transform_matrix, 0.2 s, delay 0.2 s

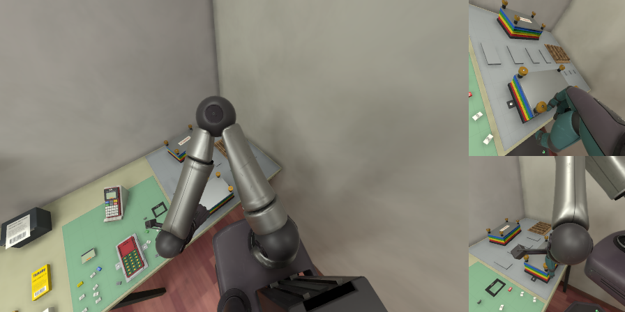R 234 227 962, 0 0 -100, 84 -54 0, 26, tips 15 20 124, 15 78 126, 6 44 74, -10 41 65, -22 39 59. Base. Camera 13 133 1640, 58 -17 -80, -28 -96 0
matrix: 0.535 0.845 0.004 0.234 0.845 -0.535 0.004 0.227 0.006 0.001 -1.000 0.962; gripper: 0.026; thumb: 0.015 0.020 0.124; index: 0.015 0.078 0.126; middle: 0.006 0.044 0.074; ring: -0.010 0.041 0.065; little: -0.022 0.039 0.059
base: 0.000 0.000 0.000

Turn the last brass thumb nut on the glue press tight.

matrix: 0.536 0.844 0.002 0.244 0.844 -0.536 0.001 0.258 0.002 0.001 -1.000 0.961; gripper: 0.023; index: 0.016 0.072 0.125; ring: -0.010 0.040 0.066; little: -0.021 0.039 0.059
